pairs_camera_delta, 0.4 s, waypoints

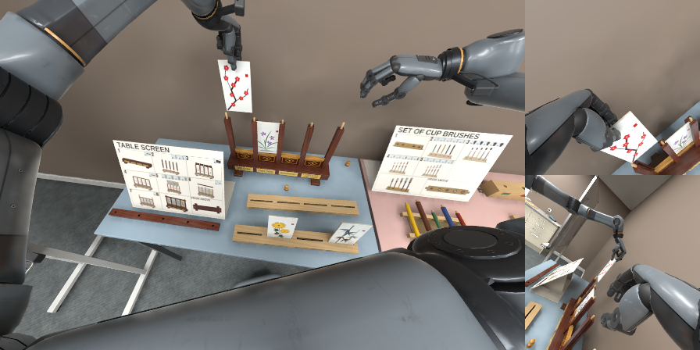R 300 -214 479, -47 38 80, -83 -51 -25, 31, tips 17 23 124, 26 70 124, 6 70 124, -13 40 67. L -83 -329 515, 3 52 85, -23 83 -50, 0, tips 17 -39 123, 24 -55 125, 6 -53 124, -14 -43 57. Base. Head -12 55. Camera 723, 0 -57 -82

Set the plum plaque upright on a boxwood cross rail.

R: position x=+1 y=+0 z=+0 rotation rx=+0.1 ry=+0.0 rz=+0.0 thumb thumb_x=+0 thumb_y=+0 thumb_z=+0 index index_x=+0 index_y=+0 index_z=+0 ring ring_x=+0 ring_y=+0 ring_z=+0 | L: position x=+4 y=+7 z=+7 rotation rx=+0.1 ry=-0.9 rz=+0.7 thumb thumb_x=+5 thumb_y=-30 thumb_z=-15 index index_x=-1 index_y=+18 index_z=-8 middle middle_x=+0 middle_y=+16 middle_z=-10 ring ring_x=+0 ring_y=+0 ring_z=+0 | base forward=+0 left=+0 turn_left=+0.0
